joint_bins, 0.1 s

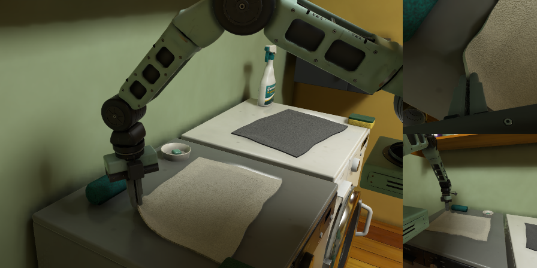R joints -24 60 -10 82 8 44 46, 768 41 899, -7 -7 -100, -56 -82 10, 3. Torso joints 778. Camera 233 676 1400, 47 -80 -37, -85 -52 5

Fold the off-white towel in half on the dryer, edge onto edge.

135 122 130 129 128 132 121 0 128
